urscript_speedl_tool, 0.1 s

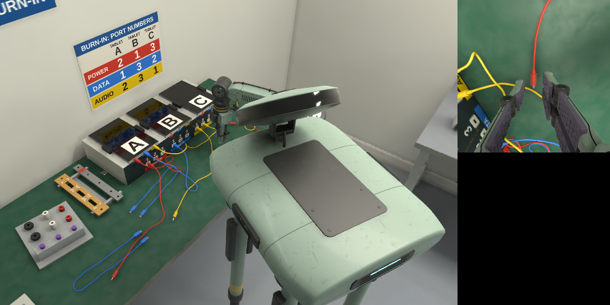R -21 1048 1252, -2 100 0, 53 1 -85, 27. Base. Camera 1125, 1 67 74, 100 -1 0

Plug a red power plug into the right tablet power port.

speedl(in_tool([0.001, 0.002, 0.010, 0.00, 0.00, 0.00]), a=5)
rq_move(198)
set_base([0.000, 0.000, 0.00])
